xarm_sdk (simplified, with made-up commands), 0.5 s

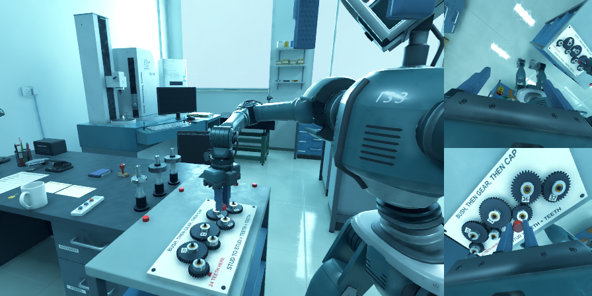R 365 -223 93, 0 0 -100, -79 -61 0, 21. L 341 239 492, 0 0 -100, 0 -100 0, 110. Base. Camera 462 427 445, -14 -96 -26, -99 14 0
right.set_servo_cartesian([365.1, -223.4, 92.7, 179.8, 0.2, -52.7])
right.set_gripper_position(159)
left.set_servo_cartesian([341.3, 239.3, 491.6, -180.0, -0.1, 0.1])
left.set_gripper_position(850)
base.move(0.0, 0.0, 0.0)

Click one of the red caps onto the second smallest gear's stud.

right.set_servo_cartesian([417.1, -116.3, 92.9, 180.1, 0.2, -33.3])
right.set_gripper_position(3)
left.set_servo_cartesian([341.3, 239.8, 491.5, -180.0, 0.0, 0.1])
base.move(-0.2, -0.1, 0.0)
